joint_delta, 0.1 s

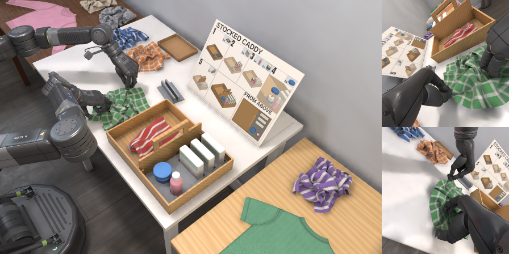R joints 119 42 -108 127 59 -78 95, 475 -129 870, 2 0 -100, 100 -7 2, 48, tips 15 15 125, 24 78 125, 6 79 125, -10 40 66, -21 39 59. L joints 101 -1 -81 42 103 -64 -32, 639 -101 896, 0 -1 -100, -31 95 -1, 0, tips 14 -41 124, 22 -45 124, 7 -48 126, -10 -43 56, -22 -42 51. Torso joints 178. Base. Camera 200 -1038 1805, 41 51 -76, 78 -63 1

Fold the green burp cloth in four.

R497502498502496501501501t500500500i500500500m500500500r500500500l500500500 L501495503489503495489500t506462479i495515492m496518488r500500500l501501501
